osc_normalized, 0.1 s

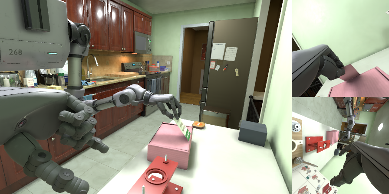R 508 -221 265, 80 29 -53, -34 94 0, 52, tips 15 1 125, 25 91 126, 5 43 74, -11 40 66, -27 38 59. L 521 264 163, 64 0 -77, -76 -14 -64, 0, tips 14 -36 124, 20 -47 124, 5 -50 123, -12 -42 57, -28 -39 52. Base. Camera 651 -371 404, -38 89 -24, 92 40 2

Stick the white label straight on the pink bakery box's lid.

[0.000, 0.000, 0.000, 0.000, 0.000, 0.000, -0.08, 0.000, 0.000, 0.000, 0.000, 0.000, 0.000, 0.000, 0.000, 0.000, 0.000, 0.000, 0.000, 0.000, 0.000, 0.000, -0.006, 0.000, 0.013, -0.003, -0.006, 0.000, 1.00, 0.000, 0.000, 0.000, 0.000, 0.000, 0.000, 0.000, 0.000, 0.000, 0.000, 0.000, 0.000, 0.000, 0.000, 0.000, 0.000, 0.000, 0.000]
